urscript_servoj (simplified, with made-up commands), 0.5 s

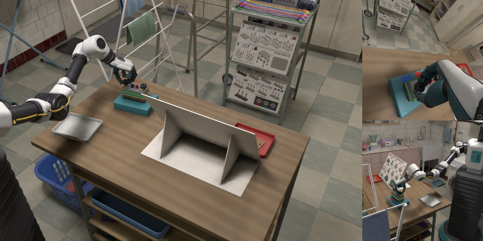R joints 55 11 53 -24 -86 55, 637 -422 130, 0 1 -100, 42 -91 -1, 19, tips 13 29 124, 24 64 125, 6 62 125, -9 39 58, -21 39 53. Torso joints 360. Base. Camera -612 -786 993, 76 7 -65, 9 -100 -1
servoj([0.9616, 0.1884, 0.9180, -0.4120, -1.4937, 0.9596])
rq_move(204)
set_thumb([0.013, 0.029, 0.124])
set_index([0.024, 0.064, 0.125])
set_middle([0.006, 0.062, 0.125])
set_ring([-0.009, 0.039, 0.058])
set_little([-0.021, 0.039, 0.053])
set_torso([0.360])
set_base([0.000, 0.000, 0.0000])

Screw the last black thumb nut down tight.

servoj([0.9353, 0.1990, 0.9799, -0.3761, -1.4772, 0.8640])
rq_move(180)
set_thumb([0.014, 0.025, 0.124])
set_index([0.024, 0.068, 0.125])
set_middle([0.005, 0.068, 0.125])
set_ring([-0.010, 0.040, 0.059])
set_little([-0.020, 0.039, 0.054])
set_base([0.000, 0.000, 0.0001])
